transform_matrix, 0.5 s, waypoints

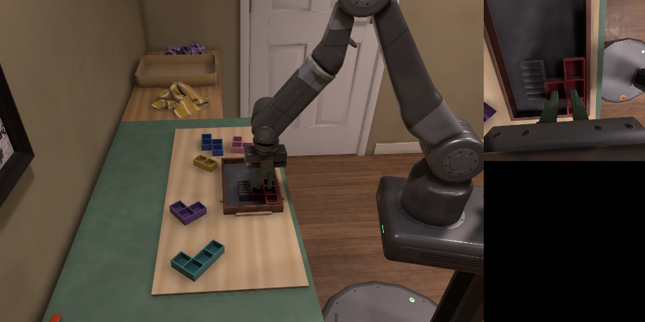R 497 -36 65, 0 -1 -100, -96 -27 0, 20. Base. Camera 394 816 746, 16 -80 -57, -98 -20 0
matrix: 0.270 -0.963 0.000 0.497 -0.963 -0.270 -0.006 -0.036 0.006 0.002 -1.000 0.065; gripper: 0.020
base: 0.000 0.000 0.000

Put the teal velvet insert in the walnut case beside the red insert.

matrix: 0.541 -0.841 0.002 0.538 -0.841 -0.541 -0.004 0.064 0.004 0.000 -1.000 0.085
